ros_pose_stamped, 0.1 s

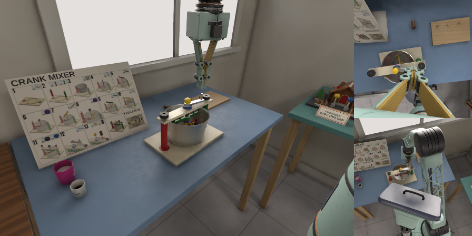R 597 219 227, 0 0 -100, 6 -100 0, 0. Base. Camera -10 607 488, 78 -37 -51, -41 -91 3
pose: {position: {x: 0.5967, y: 0.2189, z: 0.2272}, orientation: {x: 1.000, y: 0.028, z: 0.001, w: 0.002}}
gripper: {position: 0.0000}
base: {forward: 0.0000, left: 0.0000, turn_left: 0.000}

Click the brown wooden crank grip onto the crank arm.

pose: {position: {x: 0.5967, y: 0.2189, z: 0.2221}, orientation: {x: 1.000, y: 0.028, z: 0.001, w: 0.002}}
gripper: {position: 0.0004}
